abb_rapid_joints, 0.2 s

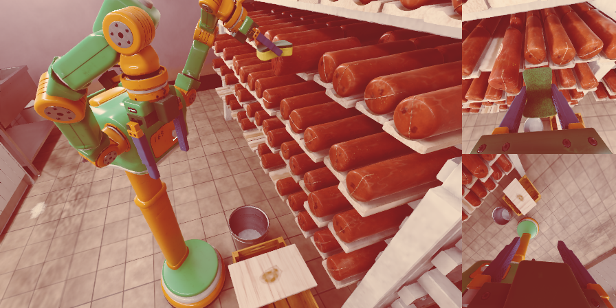R joints 157 18 -138 54 -31 115 -158, 337 -181 1332, 0 0 -100, 0 -100 0, 80. L joints -16 147 65 83 92 -111 -110, 375 288 1418, 54 56 -63, 70 -71 -2, 47. Torso joints 910. Camera 626 -418 1617, -41 66 -63, 88 48 -7
T_ROB_R: MoveAbsJ [157.3,18.1,-138.5,54.4,-31.4,115.2,-158.2], vmax, fine, tool0;
T_ROB_R: g_MoveTo 80.0;
T_ROB_L: MoveAbsJ [-15.6,147.0,65.0,83.1,92.2,-111.3,-109.9], vmax, fine, tool0;
T_ROB_L: g_MoveTo 46.7;
Set_torso [910.1];

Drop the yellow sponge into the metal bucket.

T_ROB_L: MoveAbsJ [-15.8,147.0,64.8,82.8,92.0,-111.3,-110.9], vmax, fine, tool0;
T_ROB_L: g_MoveTo 45.0;
